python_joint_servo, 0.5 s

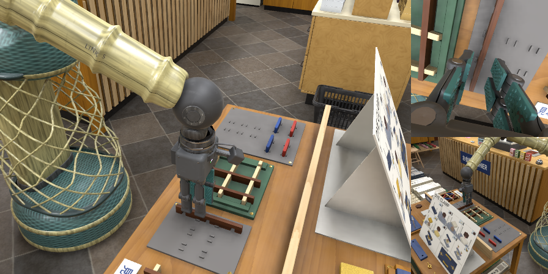R joints 118 40 30 74 -54 -60 14, 873 -474 55, 0 0 -100, -2 -100 0, 28. Torso joints 599. Camera 1062 -937 575, -28 76 -58, 93 36 2
arm.servo_j([2.054, 0.694, 0.527, 1.291, -0.938, -1.053, 0.246])
arm.gripper.move(0.028)
torso.move(0.599)

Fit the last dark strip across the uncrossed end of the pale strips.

arm.servo_j([2.019, 0.674, 0.536, 1.244, -0.922, -1.054, 0.228])
